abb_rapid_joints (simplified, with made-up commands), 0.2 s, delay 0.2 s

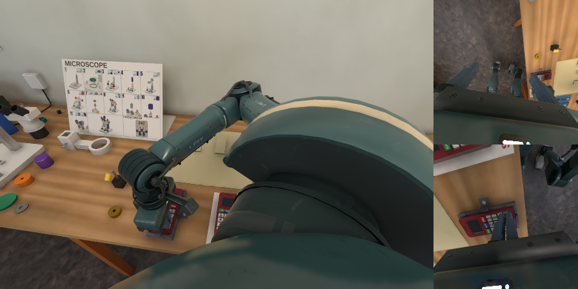R joints 67 52 -87 136 -111 89 -122, 293 -167 830, 0 0 -100, -44 90 0, 5. L joints 121 24 -98 83 -63 98 -122, 471 96 1119, 0 0 -100, 0 -100 0, 110. Torso joints 353. Base. Head -57 43. Camera 75 -70 1286, 40 -61 -68, -84 -55 0
T_ROB_R: MoveAbsJ [67.2,52.2,-87.3,136.0,-110.9,89.5,-122.3], v10, fine, tool0;
T_ROB_R: g_MoveTo 4.7;
T_ROB_L: MoveAbsJ [121.0,24.3,-98.4,82.7,-62.6,98.2,-121.7], v10, fine, tool0;
T_ROB_L: g_MoveTo 110.0;
Set_torso [352.7];
Set_base [0.0,0.0,0.0];
Set_head [-56.9,43.0];

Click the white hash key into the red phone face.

T_ROB_R: MoveAbsJ [75.8,53.1,-79.4,130.9,-97.0,94.8,-129.2], v300, fine, tool0;
T_ROB_R: g_MoveTo 55.3;
T_ROB_L: MoveAbsJ [121.1,24.3,-98.4,82.6,-62.6,98.3,-121.7], v10, fine, tool0;
Set_base [-0.1,0.2,0.0];
Set_head [-56.8,43.0];
